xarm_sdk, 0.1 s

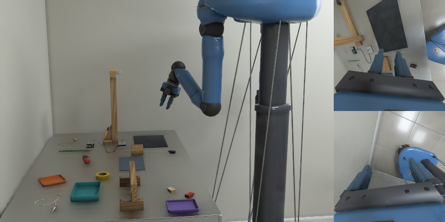R 272 -423 945, 4 -4 -100, -100 3 -4, 94. L 431 219 1028, 37 12 -92, -81 -45 -38, 30. Base. Camera -1339 1578 1430, 78 -60 -19, -61 -79 -1
right.set_servo_cartesian([272.5, -422.8, 945.0, -177.9, -2.0, -91.6])
right.set_gripper_position(850)
left.set_servo_cartesian([431.3, 219.4, 1027.7, -157.5, -3.7, -62.6])
left.set_gripper_position(268)
base.move(0.0, 0.0, 0.0)

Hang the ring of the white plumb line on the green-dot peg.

right.set_servo_cartesian([272.9, -422.9, 944.8, -177.9, -2.1, -91.6])
left.set_servo_cartesian([408.1, 274.2, 1035.3, -155.2, 2.3, -61.1])
base.move(0.0, 0.1, 0.0)
